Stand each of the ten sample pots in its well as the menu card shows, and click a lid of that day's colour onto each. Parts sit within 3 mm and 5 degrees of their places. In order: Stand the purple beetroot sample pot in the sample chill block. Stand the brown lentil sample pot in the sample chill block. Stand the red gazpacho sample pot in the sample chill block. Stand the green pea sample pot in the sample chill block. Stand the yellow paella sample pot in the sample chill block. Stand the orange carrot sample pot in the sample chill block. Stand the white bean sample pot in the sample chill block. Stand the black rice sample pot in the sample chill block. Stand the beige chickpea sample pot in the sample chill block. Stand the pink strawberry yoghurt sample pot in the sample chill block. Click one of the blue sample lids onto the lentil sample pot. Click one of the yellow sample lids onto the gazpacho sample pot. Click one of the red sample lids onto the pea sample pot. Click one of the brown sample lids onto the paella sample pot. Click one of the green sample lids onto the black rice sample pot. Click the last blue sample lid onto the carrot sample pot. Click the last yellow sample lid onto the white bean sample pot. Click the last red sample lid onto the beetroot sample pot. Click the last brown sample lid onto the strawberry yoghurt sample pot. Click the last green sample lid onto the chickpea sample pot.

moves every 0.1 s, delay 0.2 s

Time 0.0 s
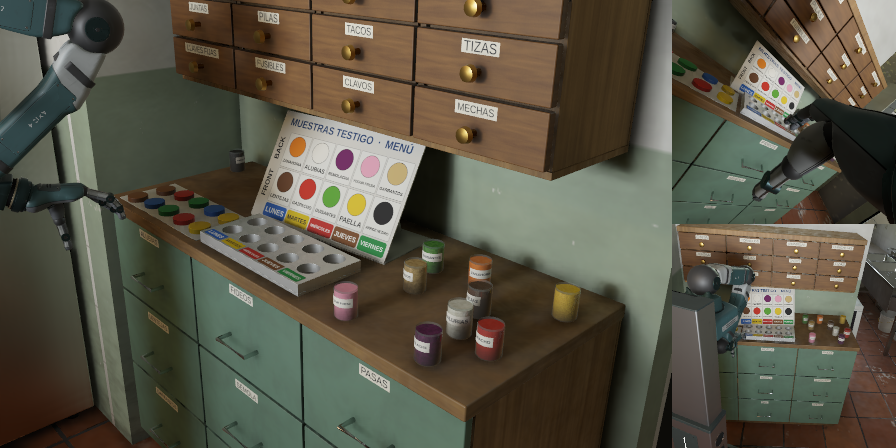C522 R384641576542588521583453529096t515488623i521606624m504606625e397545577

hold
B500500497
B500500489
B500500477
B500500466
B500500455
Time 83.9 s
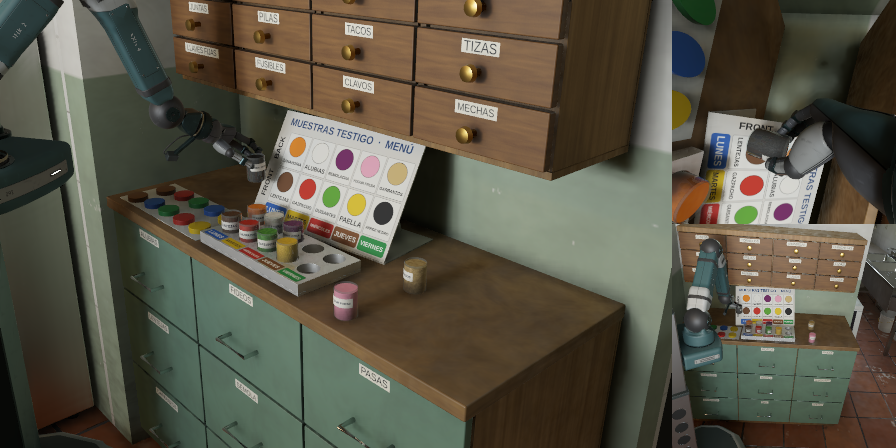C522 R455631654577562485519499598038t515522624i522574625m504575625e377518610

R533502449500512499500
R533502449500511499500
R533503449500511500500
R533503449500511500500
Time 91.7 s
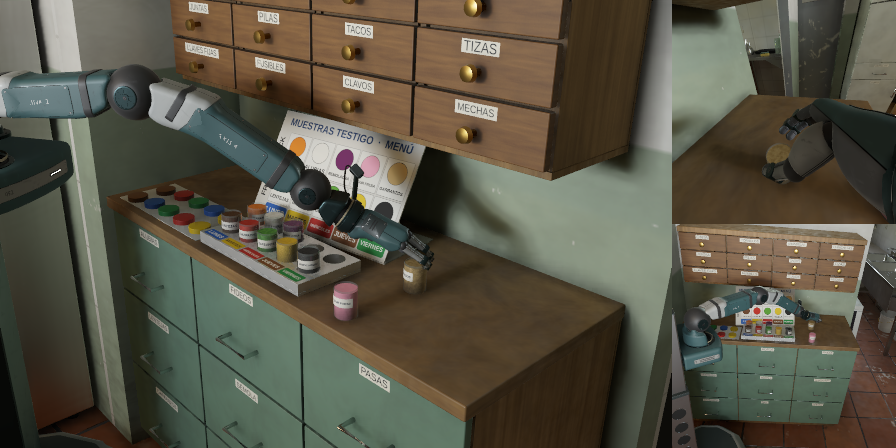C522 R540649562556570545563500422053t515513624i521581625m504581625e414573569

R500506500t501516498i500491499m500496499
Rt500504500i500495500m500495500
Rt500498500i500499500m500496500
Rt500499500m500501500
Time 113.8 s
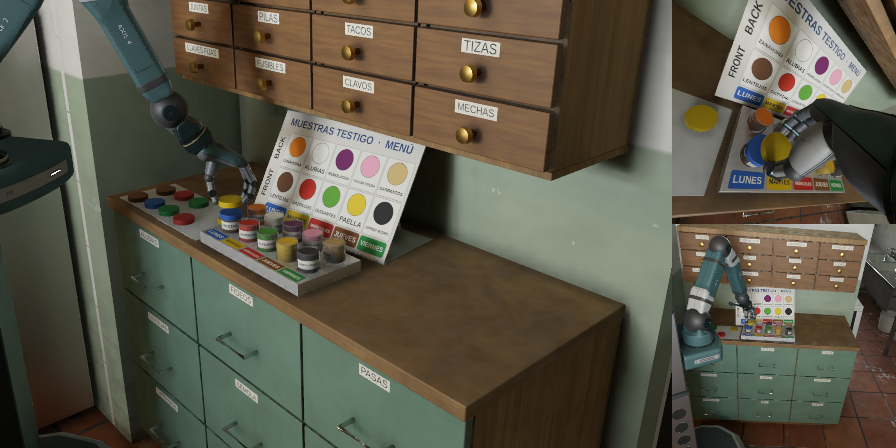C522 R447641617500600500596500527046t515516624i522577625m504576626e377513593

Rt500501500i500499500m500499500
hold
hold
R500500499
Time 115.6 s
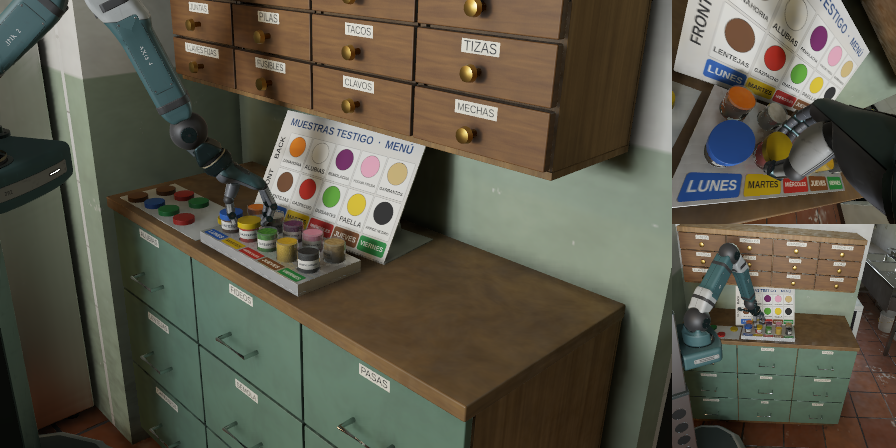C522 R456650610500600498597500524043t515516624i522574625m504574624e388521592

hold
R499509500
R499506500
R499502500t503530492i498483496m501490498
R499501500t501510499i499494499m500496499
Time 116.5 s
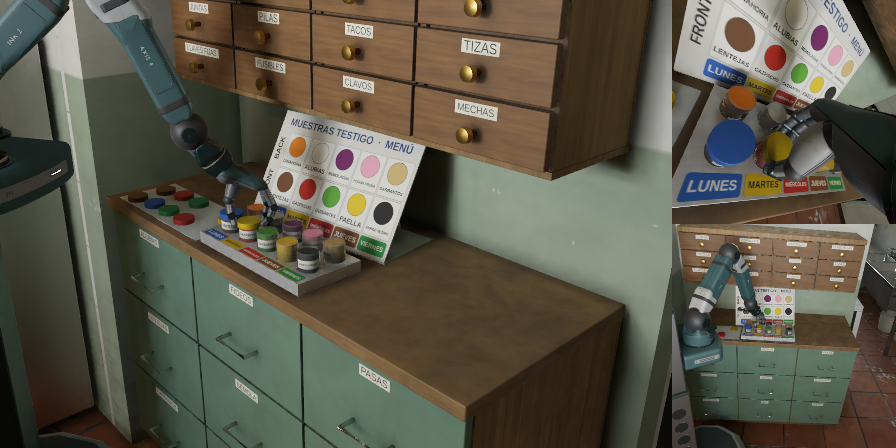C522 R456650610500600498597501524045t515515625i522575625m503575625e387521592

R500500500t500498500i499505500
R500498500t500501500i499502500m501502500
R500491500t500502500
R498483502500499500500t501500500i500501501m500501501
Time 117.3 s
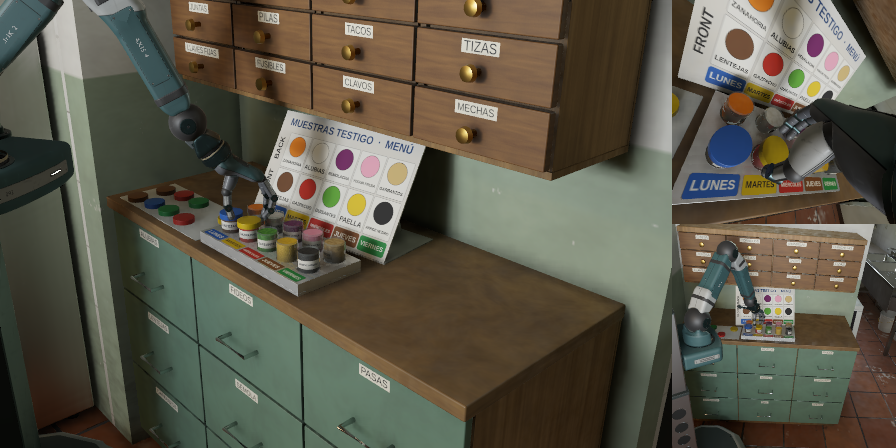C522 R455645611500600497597501525057t515511624i521583626m504583625e383517591

R464499536501491500500
R462506537501490500500
R462512537501489500500
R463516536501489500500
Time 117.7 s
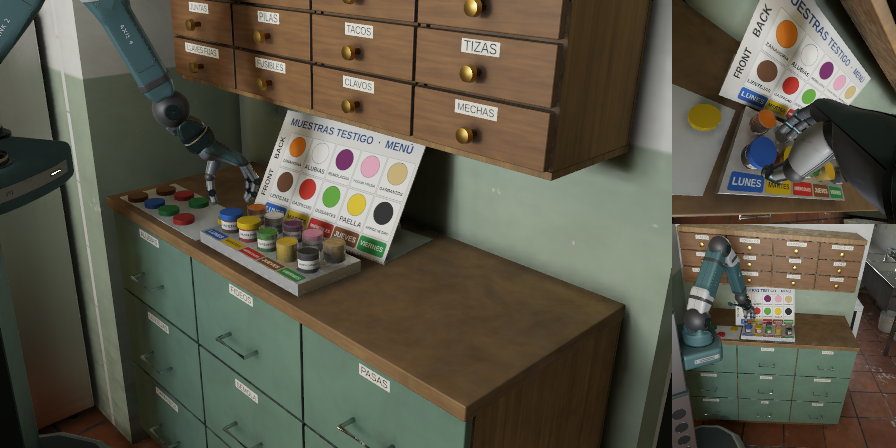C522 R443641622500600498594500535057t515510624i521583625m504583626e375512595

R463519535501489501500
R462522533501490501500
R462523532501490501500
R464523530501490501500
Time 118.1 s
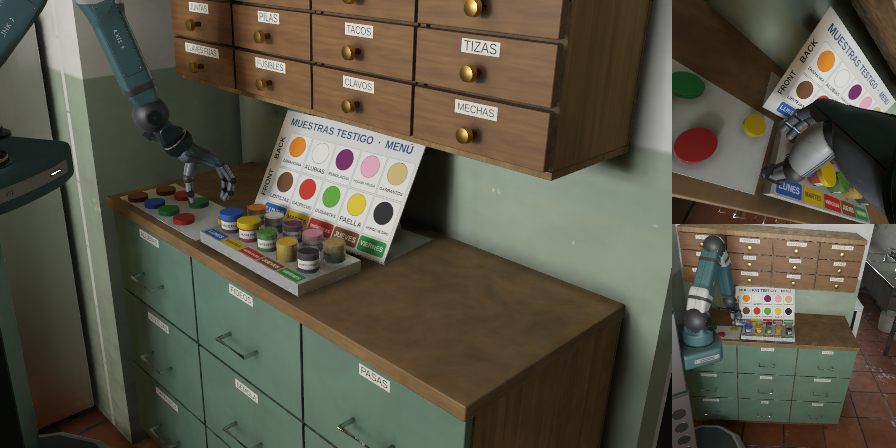C522 R428647636501600499587500549057t515510624i521583625m504583626e374513603

R470519525501491501500
R477514519501494500500
R487508511501496500500
hold
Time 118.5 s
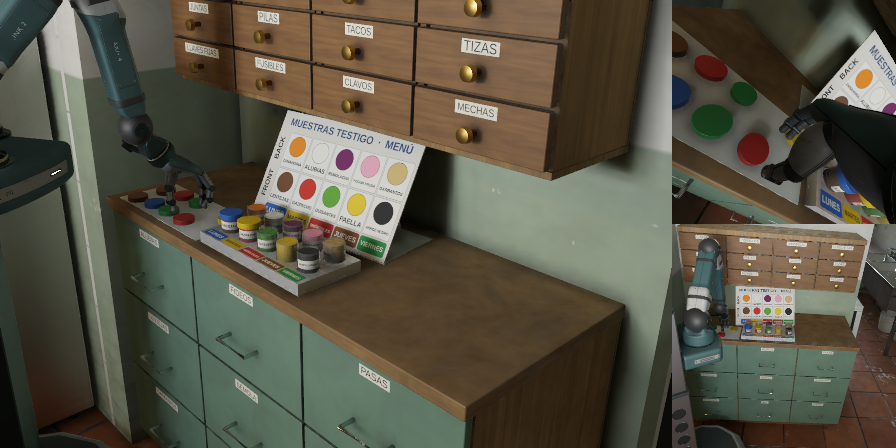C522 R415656647500600499580500560057t515510624i521583625m504583626e375518613

R499500502
hold
hold
hold
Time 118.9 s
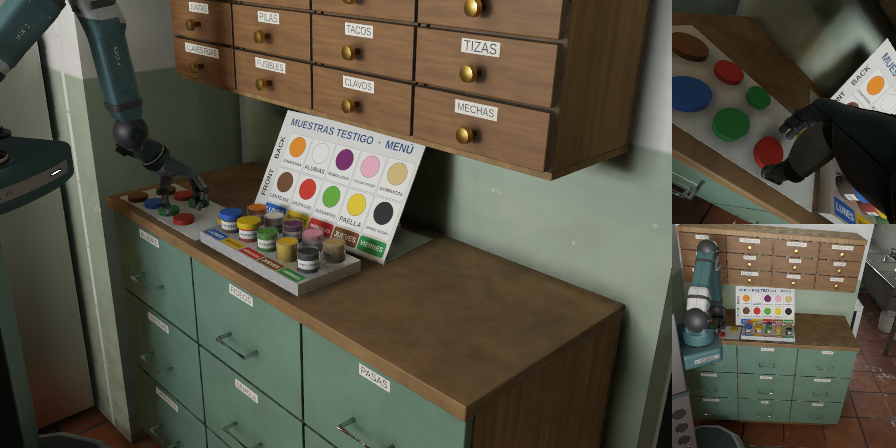C522 R411658650500600500578500563057t515510624i521583625m504583626e375520616

R500506500
R500511500
R501514500
R501513499t500506500i500494500m500494500
R500509499t500512500i500488500m500488500
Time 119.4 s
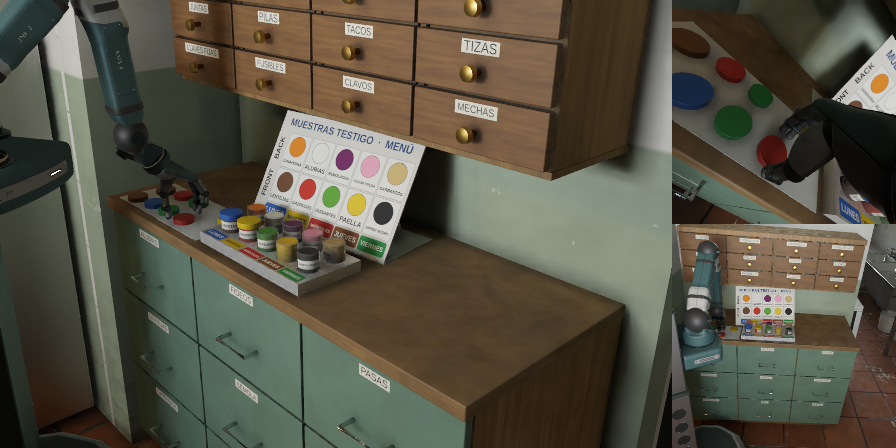C522 R411661650500600500578500563057t515510624i521583625m504583626e376521617

R500504500t500512500i500488500m500488500
Rt500499500i500499500m500499500
R499502499t500504499i499499499m501500499
Rt501510499i499496499m501499499
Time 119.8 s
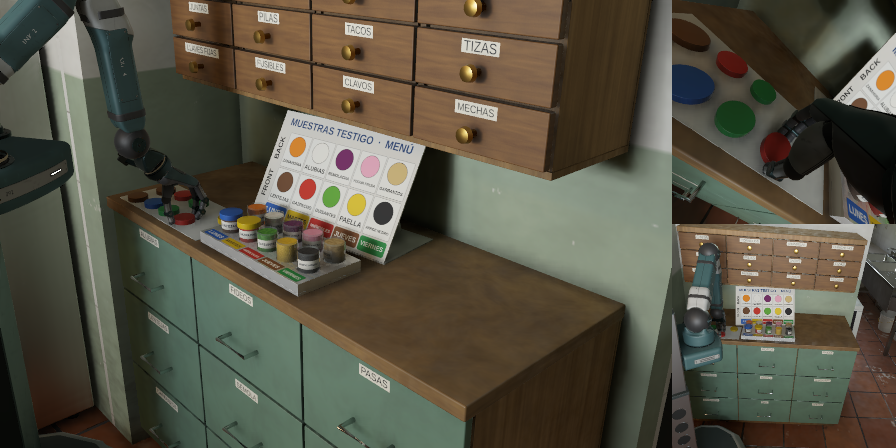C522 R412664650501600500578500563046t515515625i522576626m503575626e379524619

Rt501510499
R500500500m500497499
R501492500500501500500i500495499
R502482498
R509472491500503500500
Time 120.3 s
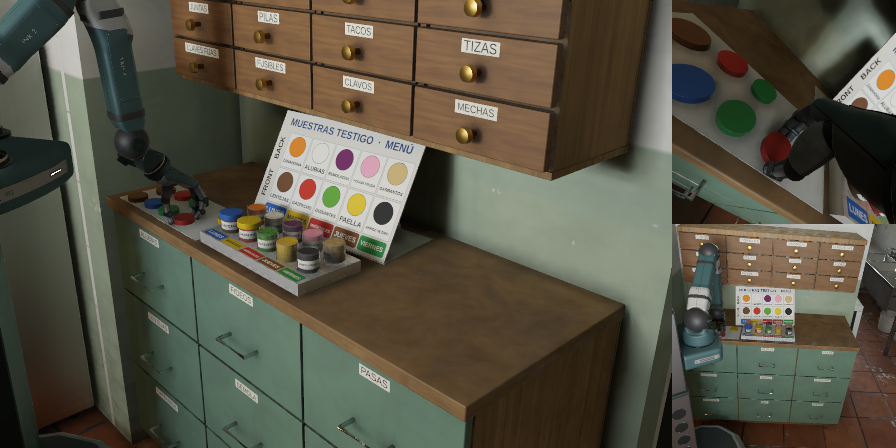C522 R412664650500600500578500563046t515515625i521577625m504576625e379524619

R516467483500506500500
R526468475500510501500
R532472469500512500500
R537477464500512500500
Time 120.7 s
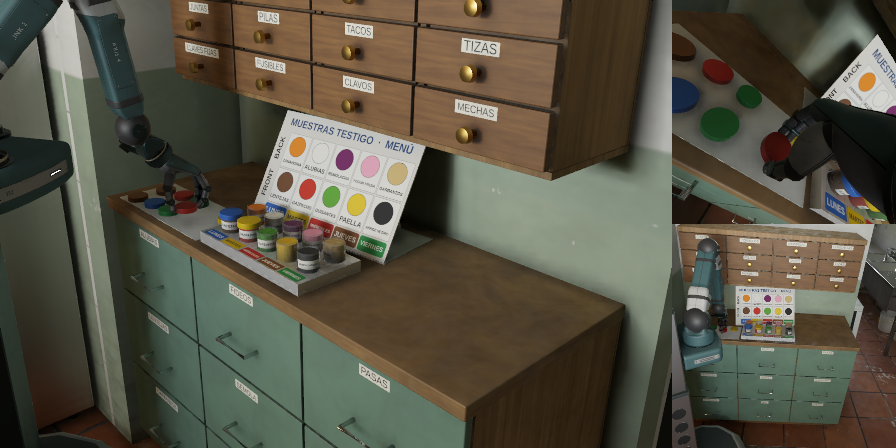C522 R415654647500600500581500559046t515515625i521576625m504576625e374517612

R538482462499512500500
R539486460499513500500
R540489459500513500500
R540492458500512500500
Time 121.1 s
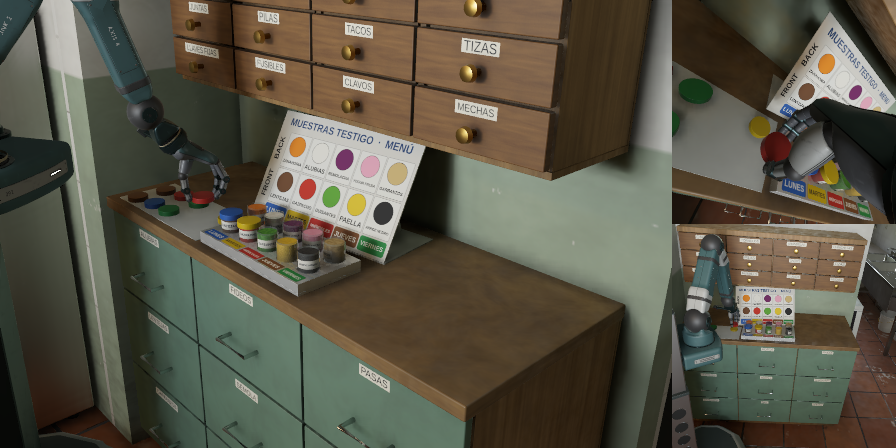C522 R429644634500600500590500545046t515515625i521576625m504576625e372511601

R540495459499511500500
R541497458499511500500
R541500458500511499500
R540505459500510499500
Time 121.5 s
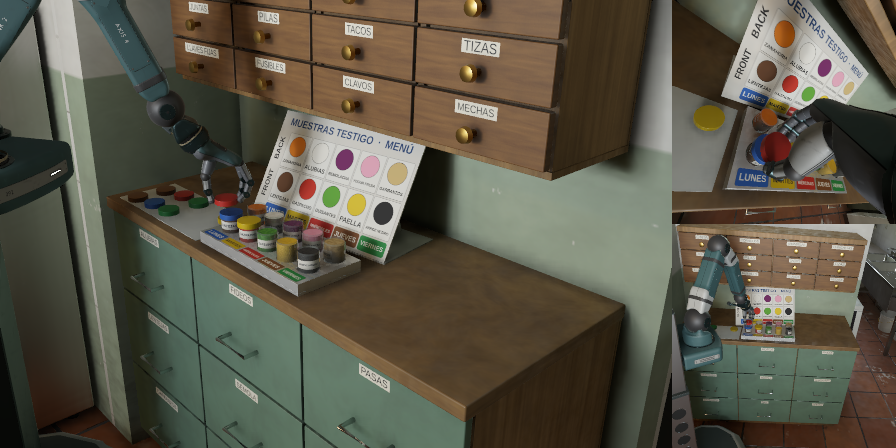C522 R445640618499600500596501528046t515515625i521576625m504576625e375512593

R538510462500509499500t500507499i500496500m500498500
R531513469500507499500t500502500i500499500m500499500
R522514478500504499500t500501500
R511509488499502500500i500499500m500499500
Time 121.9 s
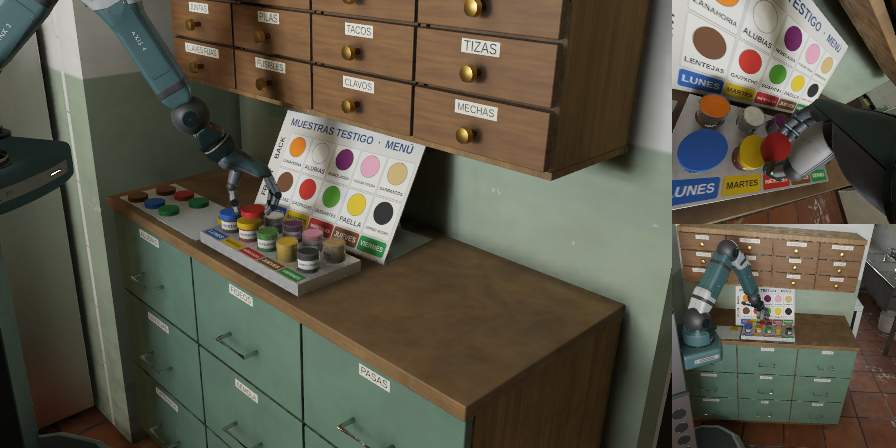C522 R461642603499600500599501514046t515515625i521577625m504576625e384517588

Rt500501500
hold
R500500499500500499500
R500500500t500502500
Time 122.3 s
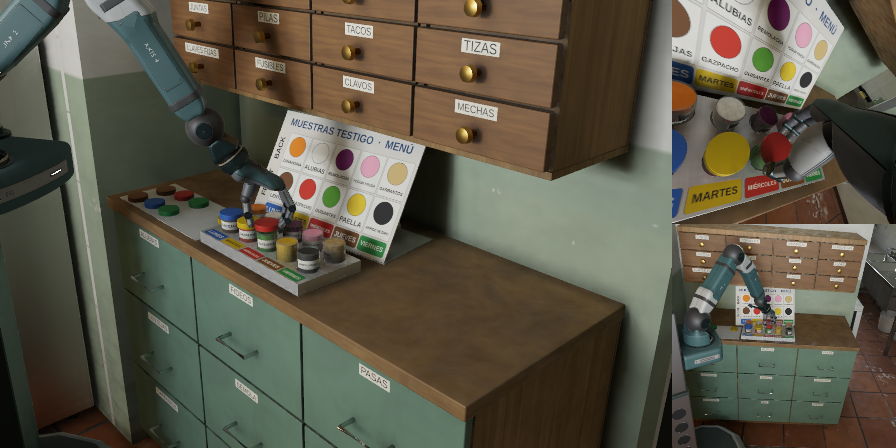C522 R467645597499600500600501510048t515514625i522577625m504576625e388521586

hold
Rt500503499m500499499
Ri500498499
R500501500499499500500t500503500
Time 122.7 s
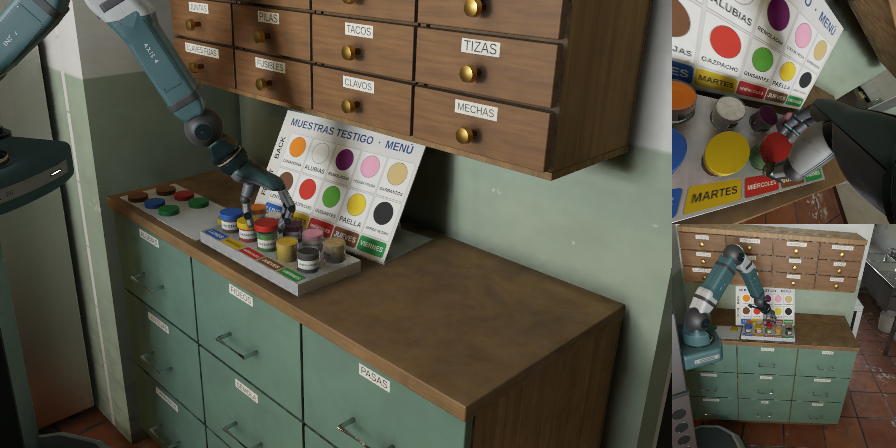C522 R467646597500600500600500510048t515514625i522577625m504576625e388521586

R501503500498498501500i499499500
R501506501498497501500t500507500i499497500
R500509501t501511499i499494500m500497500
R500510500t501520496i500488498m501494499
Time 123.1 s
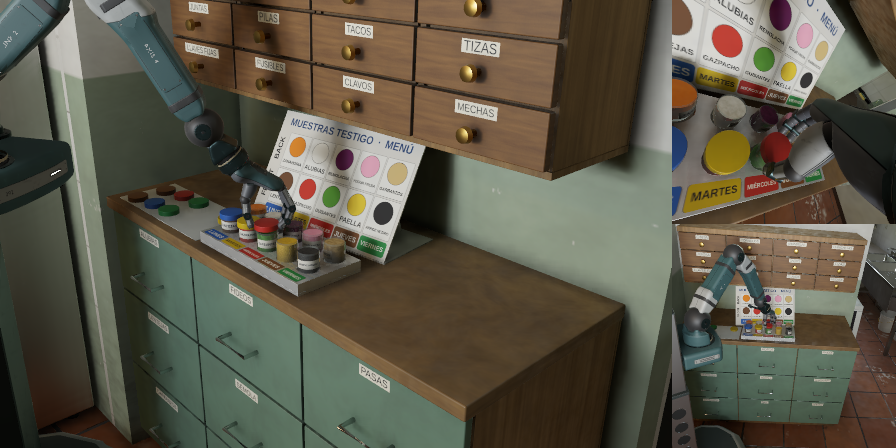C522 R467646597500600499599501511048t515514624i521577625m504576625e389521586

R500511500t502532492i500479496m501489498
R500511500t503537489i499475494m501487497
R500513500t503538488i499475493m500486496
R500514500
